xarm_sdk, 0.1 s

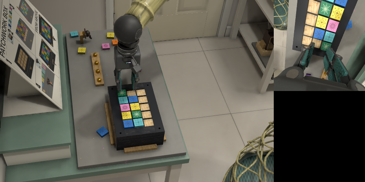R 758 80 934, 1 0 -100, 95 30 1, 40. Camera 612 1012 1916, 8 -67 -74, -99 -15 3
arm.set_servo_cartesian([757.7, 79.7, 934.2, 179.6, 0.0, 107.6])
arm.set_gripper_position(301)

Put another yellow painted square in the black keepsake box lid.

arm.set_servo_cartesian([794.4, 39.8, 925.0, 179.7, 0.0, 105.8])
